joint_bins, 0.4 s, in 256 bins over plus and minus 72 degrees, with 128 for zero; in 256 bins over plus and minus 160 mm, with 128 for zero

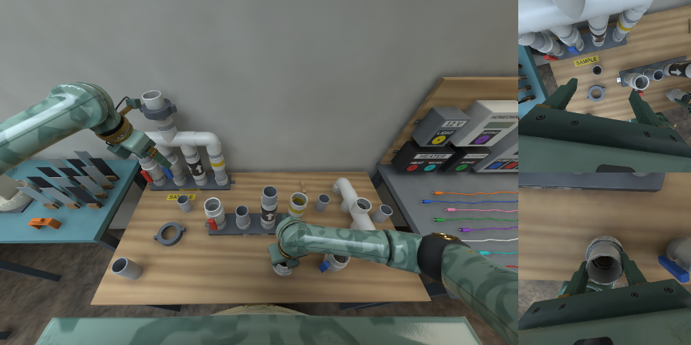R joints 40 28 -86 105 69 -98 94, 287 -84 803, 0 1 -100, 26 -96 -1, 56. L joints 67 60 -62 104 105 -99 45, 494 310 1068, 24 -12 -96, -43 -90 1, 94. Torso joints 424. Base. Head 0 50. Camera 115 0 1457, 64 0 -77, 0 -100 0

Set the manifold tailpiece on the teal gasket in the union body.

128 128 128 130 129 126 130 176 128 128 128 128 128 128 128 218 128 128 128 128 128 128
